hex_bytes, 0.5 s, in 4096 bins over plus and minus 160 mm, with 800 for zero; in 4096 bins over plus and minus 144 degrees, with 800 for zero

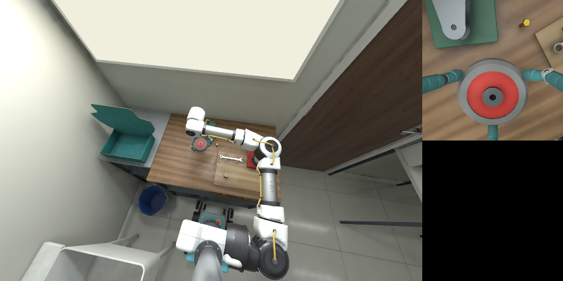R -74 843 439, 1 100 -1, 33 -1 -94, 94, tips 0 -53 199, 46 27 200, -47 27 200. Camera 969, 0 87 49, 100 0 0

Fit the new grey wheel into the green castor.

7F2649A508017FD7CF8C5800800800800800800800800800
